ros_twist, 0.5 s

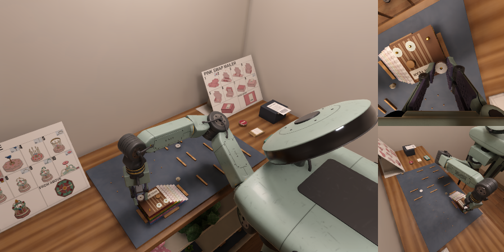R 556 270 905, 0 0 -100, 41 91 0, 24. Base. Camera -26 522 1685, 62 -51 -60, -64 -77 1

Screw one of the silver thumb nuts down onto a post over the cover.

twist: {linear: {x: -0.001, y: 0.000, z: 0.000}, angular: {x: 0.00, y: 0.00, z: -1.95}}
gripper: {position: 0.020}
cmd_vel: {linear: {x: 0.000, y: 0.000}, angular: {z: 0.000}}
